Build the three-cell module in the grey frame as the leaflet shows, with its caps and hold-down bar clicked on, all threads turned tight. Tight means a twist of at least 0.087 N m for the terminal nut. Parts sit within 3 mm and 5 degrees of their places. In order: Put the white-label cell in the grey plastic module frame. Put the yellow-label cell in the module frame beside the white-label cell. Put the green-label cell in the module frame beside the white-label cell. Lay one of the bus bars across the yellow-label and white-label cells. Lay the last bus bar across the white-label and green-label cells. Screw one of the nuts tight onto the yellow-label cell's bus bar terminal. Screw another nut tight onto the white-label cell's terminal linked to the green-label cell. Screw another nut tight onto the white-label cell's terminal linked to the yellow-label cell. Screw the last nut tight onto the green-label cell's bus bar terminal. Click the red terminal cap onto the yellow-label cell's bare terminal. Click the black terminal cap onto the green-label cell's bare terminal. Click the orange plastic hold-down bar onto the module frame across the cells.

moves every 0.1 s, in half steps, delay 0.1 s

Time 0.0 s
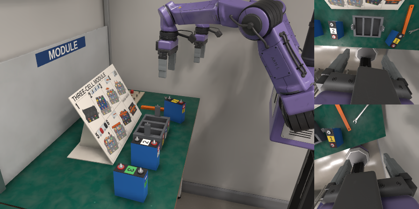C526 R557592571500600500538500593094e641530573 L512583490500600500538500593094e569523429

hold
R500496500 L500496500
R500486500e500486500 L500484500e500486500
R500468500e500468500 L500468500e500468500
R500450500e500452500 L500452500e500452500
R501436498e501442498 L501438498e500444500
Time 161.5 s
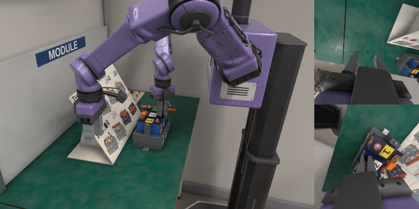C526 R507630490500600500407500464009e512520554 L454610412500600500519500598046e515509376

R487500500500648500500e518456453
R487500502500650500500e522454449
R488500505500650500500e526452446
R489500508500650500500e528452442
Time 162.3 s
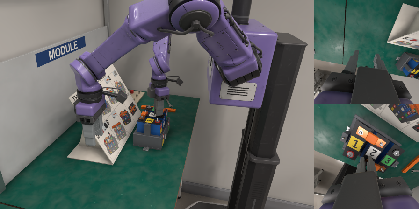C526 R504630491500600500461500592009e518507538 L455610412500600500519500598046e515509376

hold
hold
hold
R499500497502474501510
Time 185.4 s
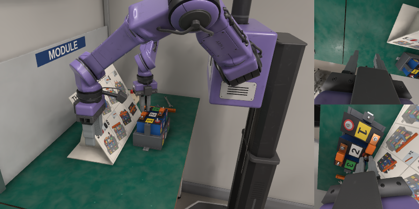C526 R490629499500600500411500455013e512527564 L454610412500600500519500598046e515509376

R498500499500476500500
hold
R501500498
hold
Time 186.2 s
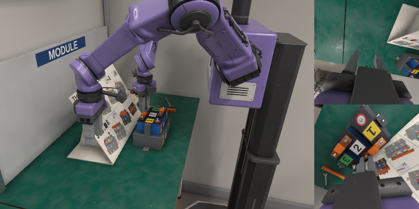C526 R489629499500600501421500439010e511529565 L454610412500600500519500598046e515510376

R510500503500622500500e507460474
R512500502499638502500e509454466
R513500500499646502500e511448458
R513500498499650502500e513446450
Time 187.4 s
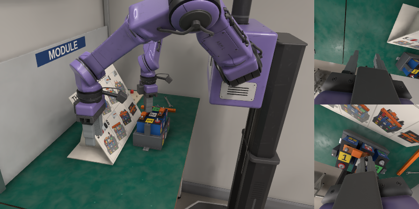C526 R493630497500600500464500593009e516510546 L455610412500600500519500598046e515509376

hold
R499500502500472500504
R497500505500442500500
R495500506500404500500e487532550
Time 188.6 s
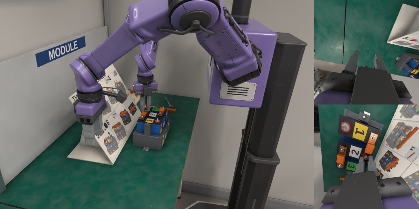C526 R490629499500600500407500464013e512525563 L454610412500600500519500598046e515509376

R495500497500442500500
hold
R501500498
hold
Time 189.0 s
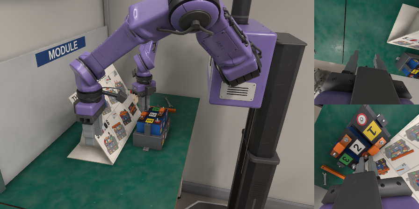C526 R489629499500600500425500434013e511530565 L454610412500600500519500598046e515510376

hold
R504500500500526500494
R505500503499556502500
R508500502499594502500e506464480
R510500503500622500500e507458474
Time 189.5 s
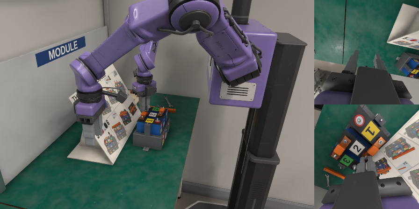C526 R489630499500600500418500443009e512528565 L454610412500600500519500598046e515509376

R512500502500640500500e507454465
R513500500500646500500e509450457
R513500496500650500500e511448449
R513500493500650500500e513448441
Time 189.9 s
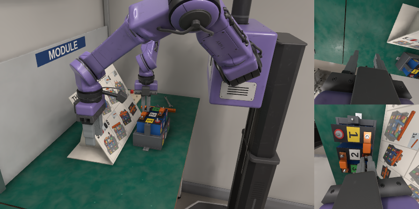C526 R491630499500600500401500511009e513521560 L455610412500600500519500598046e515509376

R509500491500650500500e516448434
R507500490500642500500e516452434
R504500493499604502500
R502500496499560502500
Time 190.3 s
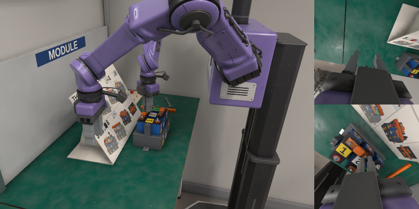C526 R493630498500600501441499581009e515513550 L455610412500600500519500598046e515509376

hold
hold
hold
hold
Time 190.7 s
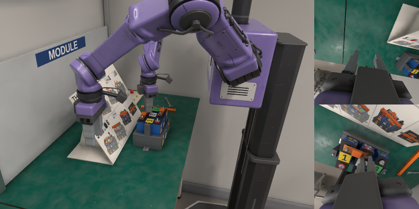C526 R493630497500600500464499593009e516510546 L454610412500600500519500598046e515509376

R496500503500472500504
R495500504500442500500
R495500506500404500500e487534550
R494500508501378498500e484546561
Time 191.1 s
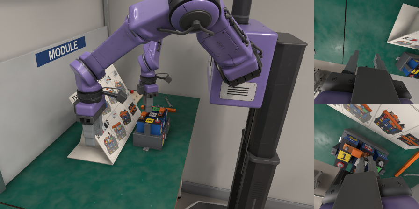C526 R493630498500600500453500588013e516511548 L455610412500600500519500598046e515509376

R492500507500360500500e484554566
R489500508500354500500e486554561
R488500505500352500500e488556553
R486500502500350500500e490554545
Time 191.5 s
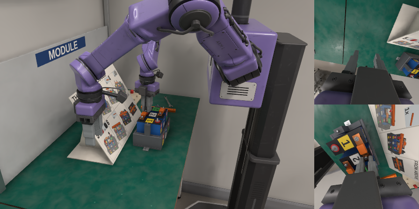C526 R492630499500600500407500536013e513519558 L454610412500600500519500598046e515509376

R486500497500350500500e491554538
R488500496500358500500e492552532
R493500496502396501500
hold
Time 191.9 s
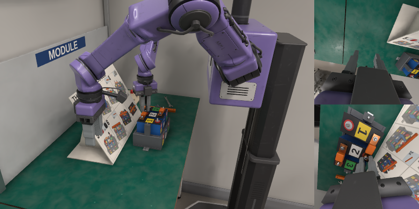C526 R490630499500600500411500455013e512527564 L454610412500600500519500598046e515509376

R499500497500476500500
hold
R501500498
hold
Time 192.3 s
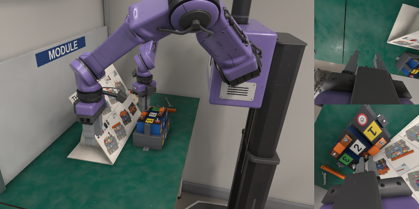C526 R489630498500600501425500434013e511530566 L454610412500600500519500598046e515509376

hold
R502500501500528500495
R504500502500558500500
R508500502500594500500e505468482
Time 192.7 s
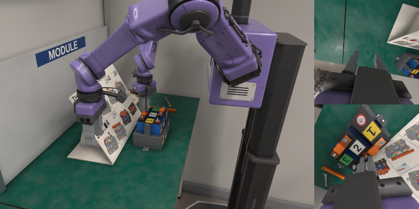C526 R489630499500600500421500439009e511530566 L454610412500600500519500598046e515509376

R510500503499622502500e507460474
R512500502499638502497e509454466
R513500500500646500500e509448457
R513500496500650500500e511448449
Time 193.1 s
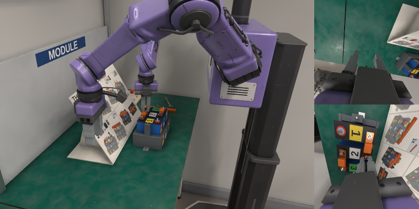C526 R491630499499600500400499500009e512523562 L455610412500600500519500598046e515509376

R513500493500650500500e512448443
R509500491500650500500e515450438
R507500490500644500500e516452434
R504500493500604500500
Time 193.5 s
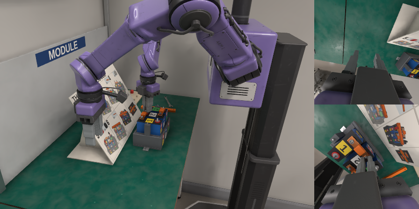C526 R493630498500600501433499574009e514515553 L455610412500600500519500598046e515509376

R500500496499560502500
hold
hold
hold
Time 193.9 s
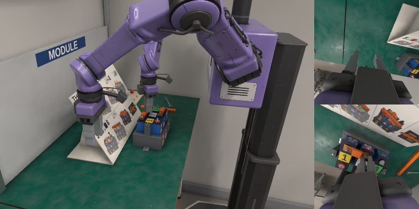C526 R493630497500600501464499593009e516511546 L455610412500600500519500598046e515509376

hold
R496500503500472500504
R495500504500442500500
R495500506500404500500e487534552
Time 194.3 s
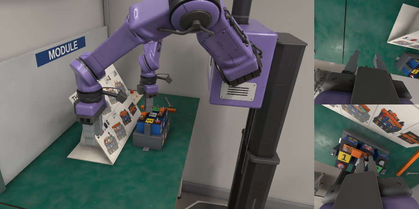C526 R493630498500600500458499591013e516511547 L455610412500600500519500598046e515509376

R494500508500376500500e485546562
R491500509500360500500e485554564
R487500507500354500500e486556561
R487500504501352498500e488556553
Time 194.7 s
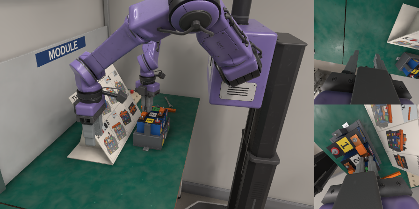C526 R492630499500600500411500545013e514517555 L454610412500600500519500598046e515510376

R486500502500350500500e490554545
R487500500502350501500e491554538
R488500496500358500500e492550532
R493500496500396500500
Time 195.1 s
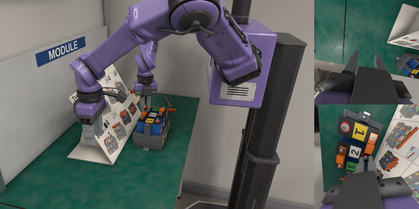C526 R490630499500600500407500464013e512526563 L454610412500600500519500598046e515509376

R496500498500440500500
hold
hold
hold
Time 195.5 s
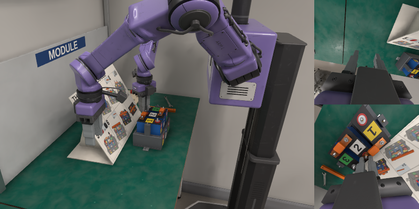C526 R489630499500600500425500434013e511530566 L454610412500600500519500598046e515509376

hold
R502500501500528500495
R505500503500558500500
R508500502500596500500e505468482
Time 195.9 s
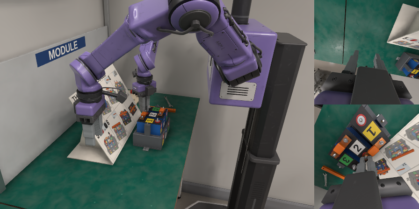C526 R489630499500600500421500439009e511530566 L454610412500600500519500598046e515509376

R510500503500622500500e506462476
R513500500500638500497e508456468
R513500500500646500500e508450459
R513500496500650500500e510446451
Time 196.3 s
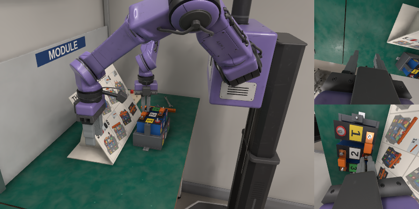C526 R491630499500600500400500500009e512524562 L455610412500600500519500598046e515509376

R512500495500650500500e512446443
R509500491500650500500e515448438
R507500490499642502500e515452436
R504500493499604502500e513466453
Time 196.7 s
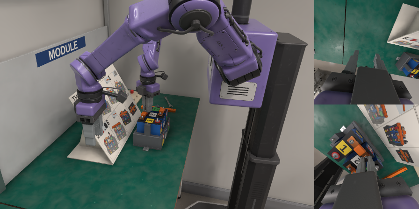C526 R493630498500600501433500574009e514515553 L455610412500600500519500598046e515509376

R500500496499560502500e508482472
hold
hold
hold
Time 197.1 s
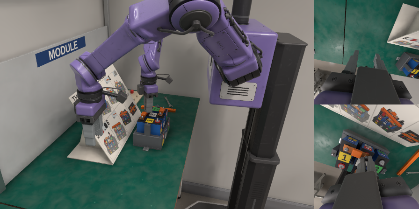C526 R493630497500600501464499593009e516511547 L455610412500600500519500598046e515509376

hold
R496500503500472500504
R495500504500442500500
R495500506500404500500
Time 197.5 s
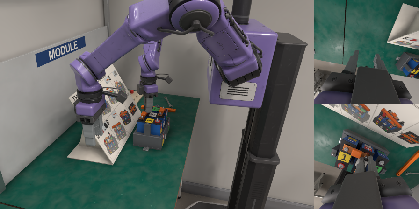C526 R493630498500600501458499591013e516511547 L455610412500600500519500598046e515509376

R494500508500376500500e487544559
R491500509500360500500e486552565
R487500507500352500500e486558561
R487500504500352500500e488556553
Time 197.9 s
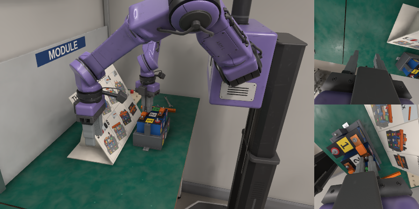C526 R492630499500600500411500545013e514517556 L455610412500600500519500598046e515509376

R486500502500350500500e490556545
R488500498502350501500e490556536
R488500496502358501500e493548530
R492500498502396501500
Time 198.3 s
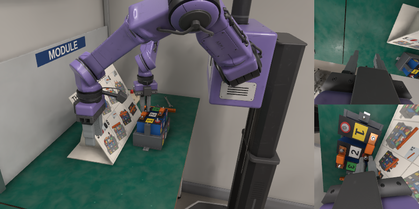C526 R490630499500600500407500464013e512526564 L454610412500600500519500598046e515509376

hold
R498500499500476500500
R501500498
hold
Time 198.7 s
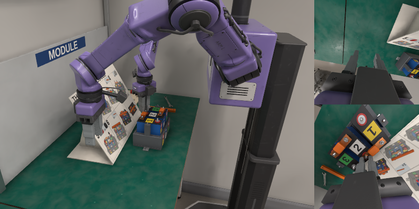C526 R489630499500600501425500434013e511530566 L454610412500600500519500598046e515509376

hold
R504500500500528500495
R506500501500558500500
R508500502500596500500e504470484
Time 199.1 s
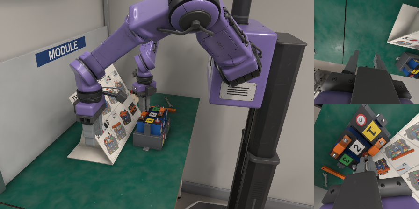C526 R489630499500600501421500439009e511530566 L454610412500600500519500598046e515509376

R510500503500622500500e505462478
R512500502498638499497e507456470
R513500500498646499500e510450460
R513500496500650500500e511448454
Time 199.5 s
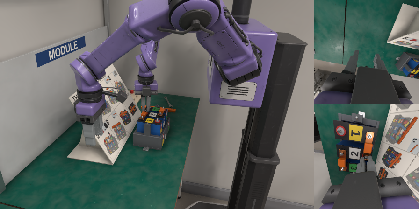C526 R491630499500600500400500500009e512524562 L455610412500600500519500598046e515509376

R511500492500650500500e511448445
R509500491500650500500e513448437
R507500490499642502500e515452436
R504500493499604502500
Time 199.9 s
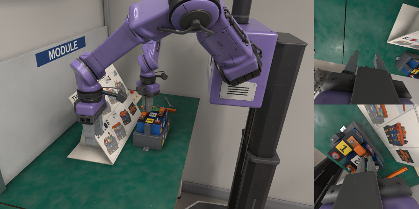C526 R493630498500600500433500574009e514516554 L455610412500600500519500598046e515509376

R500500496499560502500
R498500499500524500500
hold
hold
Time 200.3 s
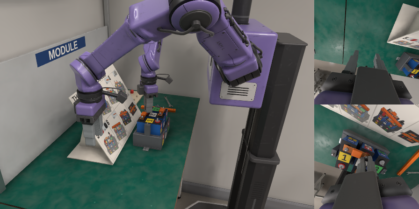C526 R493630497500600500464500593009e516511547 L455610412500600500519500598046e515509376

hold
R496500503500472500504
R495500504500442500500
R495500506500404500500e488532548
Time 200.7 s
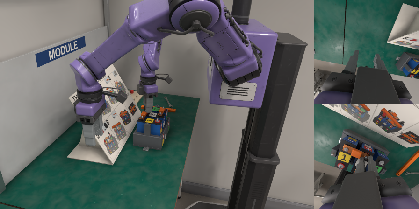C526 R493630498500600501458499591013e515512548 L455610412500600500519500598046e515509376

R494500508500376500500e487544559
R491500509500360500500e487552563
R489500508500352500500e488554557
R487500504500352500500e489554551
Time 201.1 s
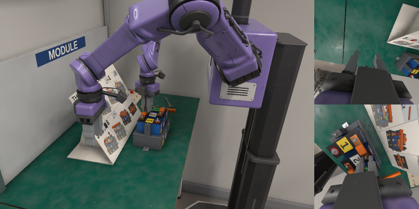C526 R492630499500600500411500545013e513518556 L454610412500600500519500598046e515509376

R486500502500350500500e490554545
R488500498500350500500e492554537
R488500496500358500500e493550530
R492500498502396501500
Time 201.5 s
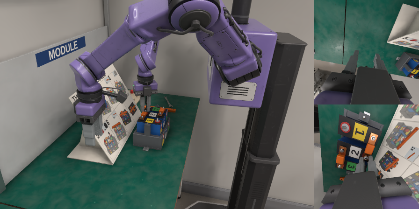C526 R490630499500600500407500464013e512526564 L454610412500600500519500598046e515509376

hold
R498500499
R501500498500494500500
hold
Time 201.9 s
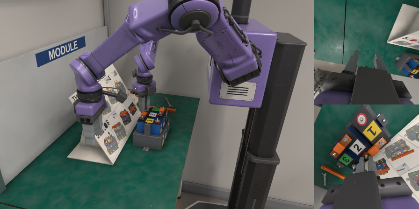C526 R489630499500600501425500434013e511531566 L454610412500600500519500598046e515509376

hold
hold
R502500501500526500495
R506500501500556500500
R508500502500594500500e504470484
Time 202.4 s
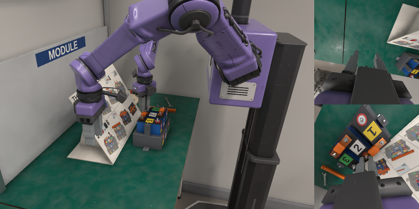C526 R489630499500600501423500436010e511530566 L454610412500600500519500598046e515509376

R510500503499622502500e507462479
R512500502497640501497e508456468
R513500500498646499500e509450462
R513500496498650499500e510448451
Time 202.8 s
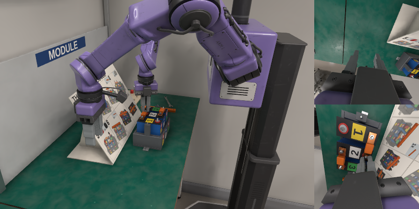C526 R490630499499600500400499490009e512525562 L455610412500600500519500598046e515509376

R511500492500650500500e511450445
R509500491500650500500e512450438
R507500490500642500500e515454438
R504500493500604500500e511466454
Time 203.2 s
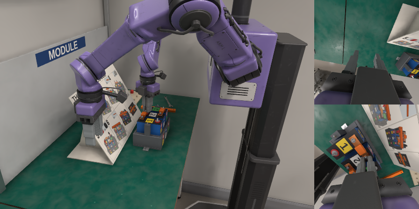C526 R493630498500600501426500567009e514516554 L455610412500600500519500598046e515509376

R500500496499560502500
hold
hold
hold
